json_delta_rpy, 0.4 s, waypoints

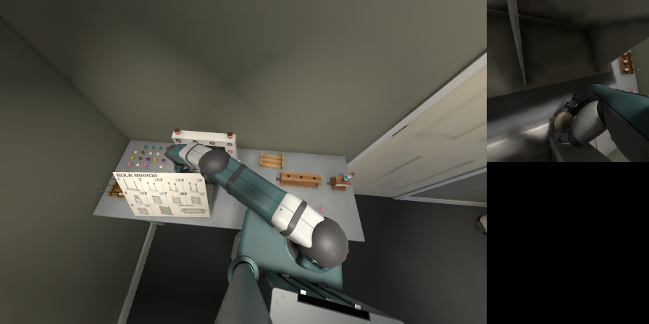R 347 588 75, 49 -27 -83, -51 68 -53, 29, tips 16 23 124, 23 67 125, 4 68 125. Base. Head 12 62. Camera 3 187 949, 46 10 -88, 22 -98 0

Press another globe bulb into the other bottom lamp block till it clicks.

{"arm": {"position": {"x": 4.2, "y": 0.7, "z": 0.3}, "rotation": {"roll": 0.0, "pitch": -0.1, "yaw": 0.5}, "grip": 0.16, "thumb": {"thumb_x": 3.3, "thumb_y": 32.1, "thumb_z": -11.2}, "index": {"index_x": -2.5, "index_y": -19.9, "index_z": -6.6}, "middle": {"middle_x": 0.6, "middle_y": -11.9, "middle_z": -4.2}}, "base": {"forward": -0.1, "left": 0.0, "turn_left": 0.0}}
